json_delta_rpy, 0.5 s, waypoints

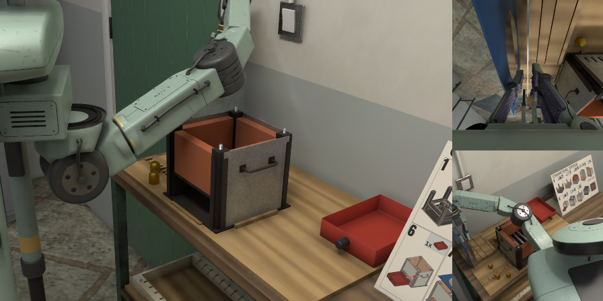R 578 423 196, -25 -12 -96, 42 -91 1, 16. Base. Camera 307 -939 600, 20 90 -39, 98 -21 4

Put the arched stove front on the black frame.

{"arm": {"position": {"x": 0.1, "y": 0.0, "z": -0.1}, "rotation": {"roll": 0.0, "pitch": -0.1, "yaw": 0.0}, "grip": 0.00}, "base": {"forward": 0.0, "left": 0.1, "turn_left": 0.0}}
